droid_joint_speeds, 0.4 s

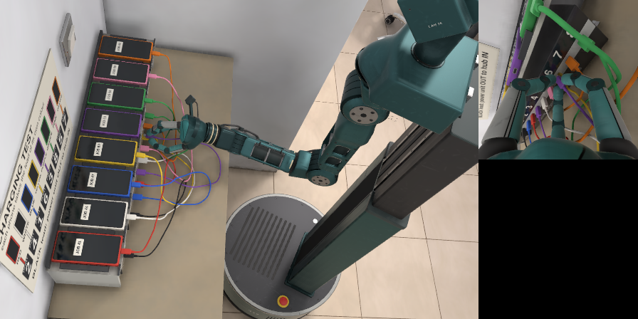R joints -9 -8 102 -42 20 -135, 547 131 68, 86 36 -37, -34 -14 -93, 12, tips 0 -13 151, 13 7 152, -13 8 152. Torso joints 663. Base. Camera 205 733 1228, 7 -49 -87, -89 -41 17

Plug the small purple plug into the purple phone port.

[0.00, -0.01, 0.03, -0.03, -0.01, 0.03, 1.00, 0.000, 0.018, -0.010, -0.022, -0.011, -0.013, 0.019, -0.011, -0.013, 0.000, 0.000, 0.000, 0.000]
